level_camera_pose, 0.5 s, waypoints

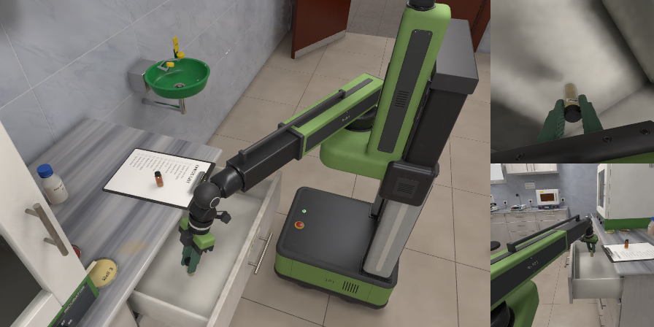R -184 950 603, -28 93 -23, 63 0 -78, 24. Camera 1032, -1 67 74, 100 2 0
R454738401472593477563500422024

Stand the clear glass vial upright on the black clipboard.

R454705401471593477563500422018
